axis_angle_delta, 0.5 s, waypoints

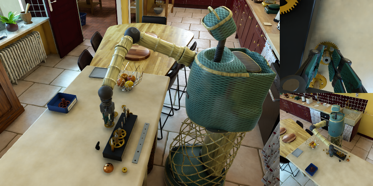R 736 84 60, 0 1 -100, 95 -32 0, 23. Base. Camera 615 1070 1037, -7 -79 -61, -100 9 0

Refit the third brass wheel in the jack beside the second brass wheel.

position: 0.0 0.0 2.5; gripper: 0.0
base: 0.0 0.0 0.0
